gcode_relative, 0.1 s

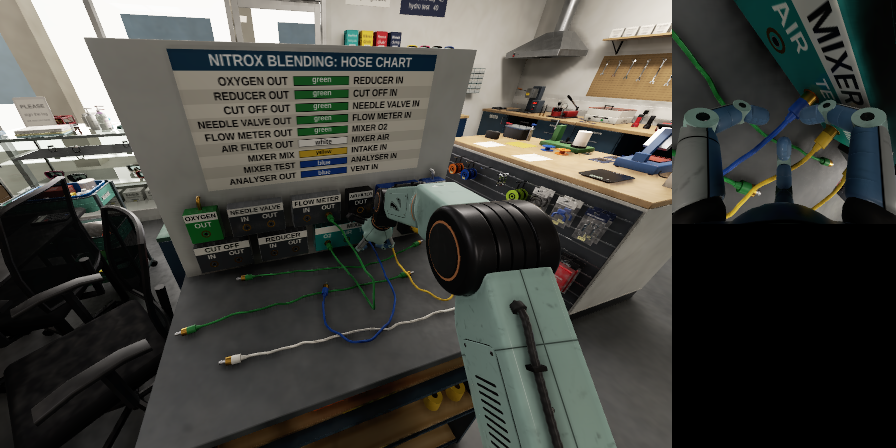R 681 -129 66, 50 -6 -86, 33 -91 25, 37, tips 0 -26 133, 24 14 133, -23 13 133. Base. Head -17 32. Camera 69 183 562, 81 -25 -53, -30 -95 0

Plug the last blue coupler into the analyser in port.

G91 G1 X-4.2 Y0.0 Z5.9 A0.0 B0.0 C0.0 S36.6
